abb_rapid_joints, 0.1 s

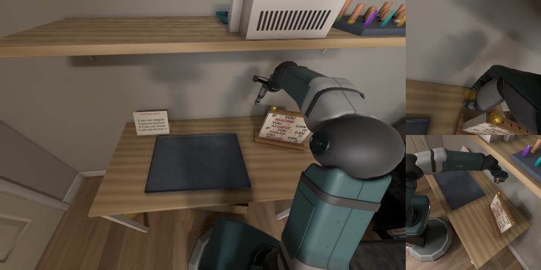R joints -16 25 77 39 20, 683 209 1024, 0 21 -98, 100 1 0, 11, tips 15 28 125, 15 63 126, 6 45 64. Torso joints 487. Base. Head 26 49. Camera 11 207 1437, 60 28 -75, 43 -90 0
MoveAbsJ [-16.3,24.9,77.3,39.0,19.8], vmax, fine, tool0;
g_MoveTo 11.4;
Set_thumb [15.1,27.7,124.5];
Set_index [15.1,63.2,125.8];
Set_middle [6.5,44.9,64.2];
Set_torso [487.4];
Set_base [0.0,0.0,0.0];
Set_head [25.5,48.6];

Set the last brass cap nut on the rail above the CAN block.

MoveAbsJ [-11.7,25.3,74.1,41.9,19.5], vmax, fine, tool0;
g_MoveTo 0.0;
Set_thumb [15.5,36.5,122.7];
Set_index [16.2,54.9,123.6];
Set_middle [6.4,44.9,64.1];
Set_base [0.1,0.0,0.0];
